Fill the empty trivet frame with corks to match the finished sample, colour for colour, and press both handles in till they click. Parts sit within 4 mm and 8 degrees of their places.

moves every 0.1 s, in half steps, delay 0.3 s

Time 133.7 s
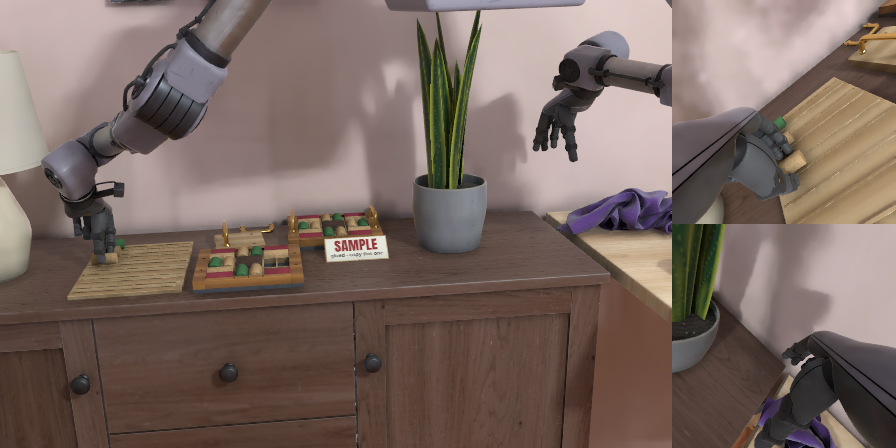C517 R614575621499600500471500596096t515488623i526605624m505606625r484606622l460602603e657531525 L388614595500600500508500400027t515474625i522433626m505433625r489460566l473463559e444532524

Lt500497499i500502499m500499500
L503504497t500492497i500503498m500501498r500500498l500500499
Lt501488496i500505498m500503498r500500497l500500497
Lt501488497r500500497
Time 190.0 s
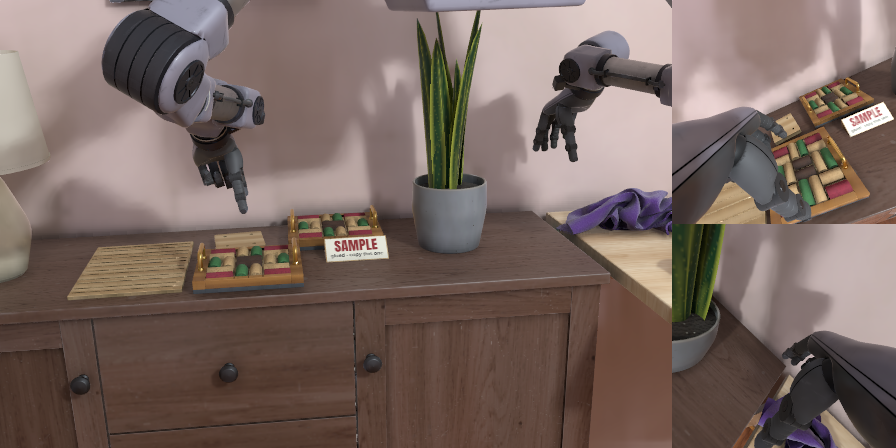C517 R614575621499600500471500596096t515488623i526605624m505606625r484606622l460602603e657531525 L460581568520598505520501402062t515506624i525402626m505456574r489460566l473462559e455513463

hold
hold
hold
hold
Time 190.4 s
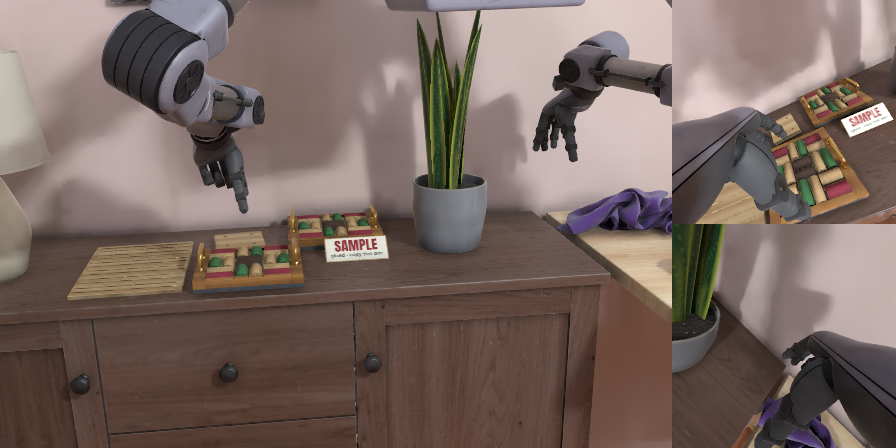C517 R614575621499600500471500596096t515488623i526605624m505606625r484606622l460602603e657531525 L461581568520598505519501402062t515506624i525402626m505456574r489460566l473462559e455513463

hold
hold
hold
hold
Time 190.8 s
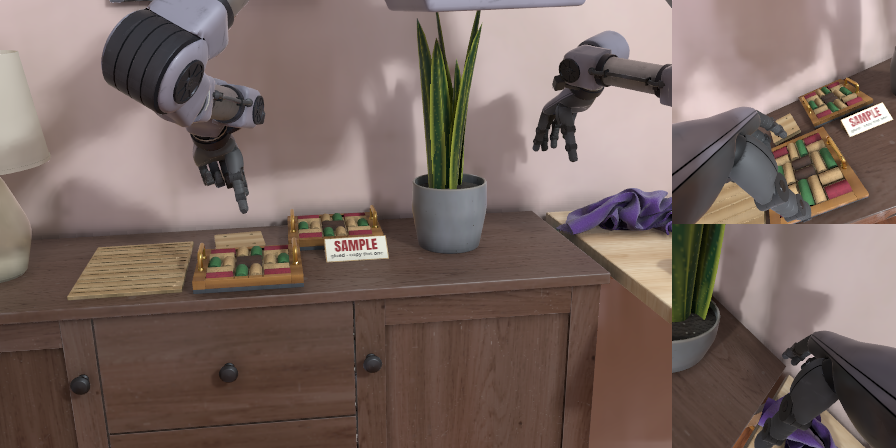C517 R614575621499600500471500596096t515488623i526605624m505606625r484606622l460602603e657531525 L461581568520598505519500402062t515506624i525402626m505456574r489460566l473462559e455513463

done
